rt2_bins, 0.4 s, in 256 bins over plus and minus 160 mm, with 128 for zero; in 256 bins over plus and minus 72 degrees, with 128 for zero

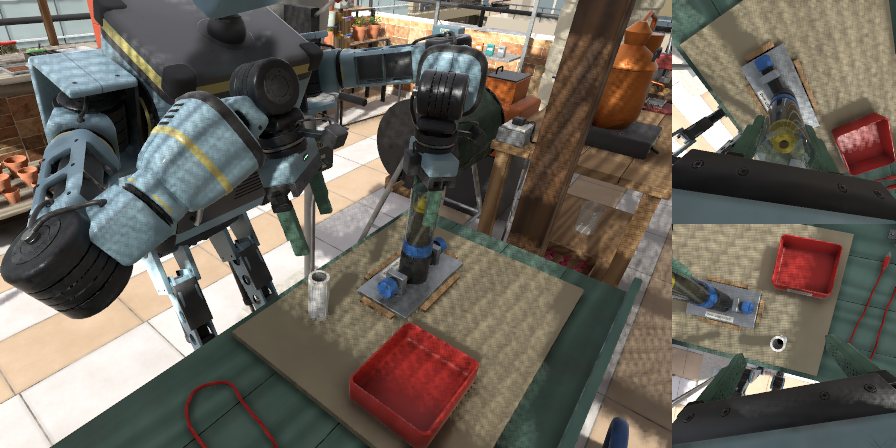R 430 -120 212, 30 14 -94, 43 -90 1, 110. L 496 101 171, 0 0 -100, 76 -65 0, 53. Base. Camera 806 -527 566, -53 65 -53, 76 65 4

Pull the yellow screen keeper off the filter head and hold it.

0 128 128 128 128 128 128 0 127 128 128 128 128 179 155 128 128 128
